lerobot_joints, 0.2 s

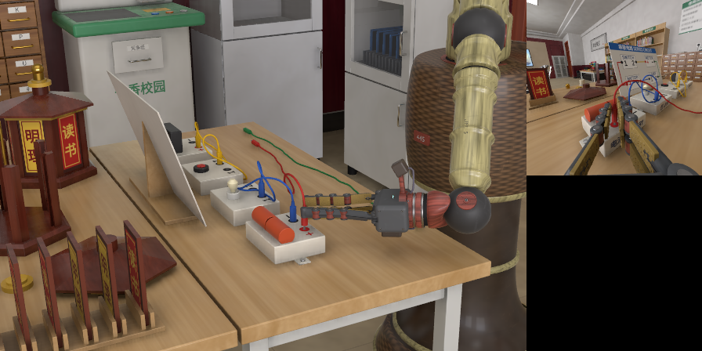R joints -47 71 44 17 -87 87 -48, 735 354 857, 74 -67 -8, -67 -74 0, 12. Torso joints 258. Camera 1400 1476 1407, -42 -84 -35, -89 46 -3
{"j1.pos": -47.2, "j2.pos": 70.8, "j3.pos": 44.2, "j4.pos": 17.1, "j5.pos": -87.0, "j6.pos": 86.6, "j7.pos": -47.8, "grip.pos": 9, "t1.pos": 257.6}

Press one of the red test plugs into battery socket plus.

{"j1.pos": -47.2, "j2.pos": 71.6, "j3.pos": 43.7, "j4.pos": 16.9, "j5.pos": -86.9, "j6.pos": 86.4, "j7.pos": -47.8, "grip.pos": 0, "t1.pos": 257.5}
